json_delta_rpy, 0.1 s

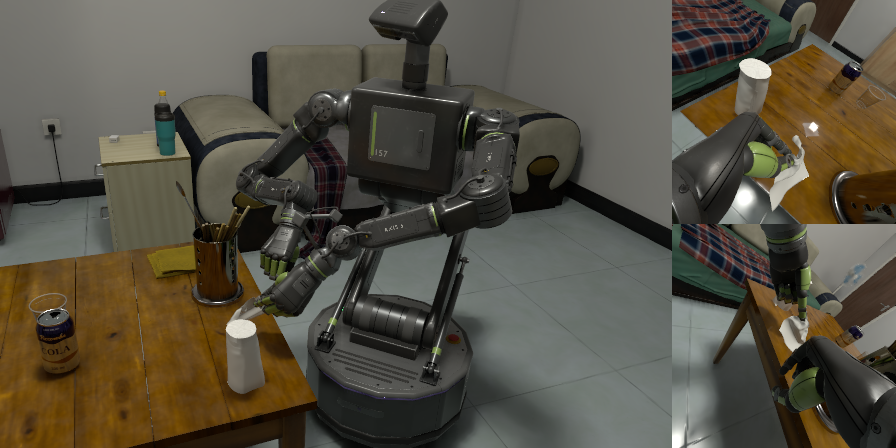R 389 -175 604, 17 1 -98, 98 5 18, 9, tips 15 30 124, 15 64 126, 6 43 74, -10 41 66, -21 39 60. L 539 -151 651, -12 -77 -63, -96 -7 27, 0, tips 14 -39 125, 16 -52 126, 7 -45 64, -11 -42 57, -22 -41 52. Camera 1427 360 1323, -84 -33 -43, -39 92 5

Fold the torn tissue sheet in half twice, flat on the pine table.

{"left": {"position": {"x": 3.9, "y": 3.6, "z": -4.5}, "rotation": {"roll": -0.3, "pitch": 1.5, "yaw": 0.7}, "grip": 0.01}}
